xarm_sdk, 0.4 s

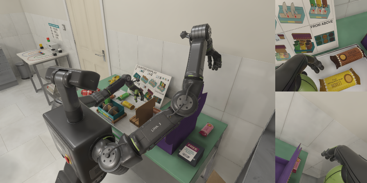R 602 -260 1381, 0 0 -100, 98 -19 0, 96, tips 15 -12 123, 21 106 124, 4 106 125, -13 107 122, -28 104 102. L 648 241 933, -27 -43 -86, -95 -5 32, 61, tips 15 -9 124, 24 -85 125, 6 -85 125, -10 -40 66, -21 -39 59. Base. Camera -154 -540 1732, 60 60 -54, 69 -72 -2
right.set_servo_cartesian([601.7, -260.0, 1380.6, 179.9, -0.1, 79.0])
right.set_gripper_position(850)
right.move_thumb(15.0, -12.0, 123.1)
right.move_index(21.1, 105.6, 124.2)
right.move_middle(3.9, 106.3, 125.3)
right.move_ring(-12.5, 106.7, 121.6)
right.move_little(-28.2, 104.4, 102.2)
left.set_servo_cartesian([648.2, 241.4, 932.8, 159.5, -23.2, -78.4])
left.set_gripper_position(539)
left.move_thumb(15.4, -8.8, 124.5)
left.move_index(23.9, -84.5, 125.4)
left.move_middle(6.1, -84.8, 125.2)
left.move_ring(-9.9, -39.9, 65.8)
left.move_little(-21.3, -38.9, 59.4)
base.move(0.0, 0.0, 0.0)

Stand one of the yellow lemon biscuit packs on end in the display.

right.set_servo_cartesian([601.0, -260.2, 1380.9, 179.9, -0.1, 79.0])
left.set_servo_cartesian([653.2, 234.2, 907.8, 157.7, -22.2, -81.2])
left.set_gripper_position(540)
left.move_thumb(15.4, -8.9, 124.5)
left.move_index(23.8, -84.6, 125.3)
left.move_middle(6.6, -85.2, 125.2)
left.move_ring(-9.9, -40.0, 65.8)
left.move_little(-21.1, -39.0, 59.0)
base.move(0.0, -0.1, 0.0)
